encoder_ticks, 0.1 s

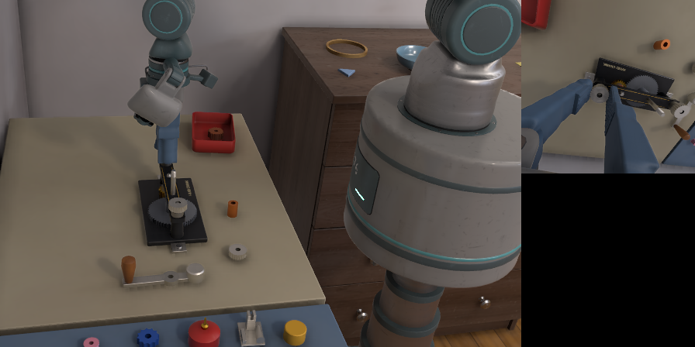R joints 1 38 115 8 28 -14, 517 12 75, -1 7 -100, -10 99 7, 27. Torso joints 257. Base. Camera 523 991 652, -15 -84 -52, -99 11 10
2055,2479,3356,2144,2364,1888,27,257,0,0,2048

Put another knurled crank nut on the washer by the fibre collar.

2055,2479,3360,2145,2339,2217,19,257,0,0,2048
